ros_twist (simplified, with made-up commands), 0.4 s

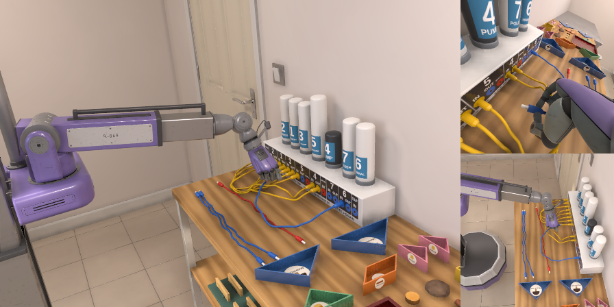R 729 -213 74, 26 20 -94, 1 -98 -20, 0, tips 15 36 105, 20 56 103, 7 33 70, -8 29 64, -17 31 56. Base. Camera 30 -1441 767, 38 85 -38, 89 -44 -11

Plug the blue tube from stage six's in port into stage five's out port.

twist: {linear: {x: 0.113, y: 0.001, z: -0.077}, angular: {x: 0.00, y: -0.02, z: -0.06}}
gripper: {position: 0.000}
thumb: {thumb_x: 0.004, thumb_y: 0.005, thumb_z: -0.008}
index: {index_x: 0.003, index_y: -0.003, index_z: -0.006}
middle: {middle_x: 0.000, middle_y: 0.000, middle_z: 0.000}
ring: {ring_x: 0.000, ring_y: 0.000, ring_z: 0.000}
little: {little_x: 0.000, little_y: 0.000, little_z: 0.000}
cmd_vel: {linear: {x: 0.000, y: 0.000}, angular: {z: 0.000}}
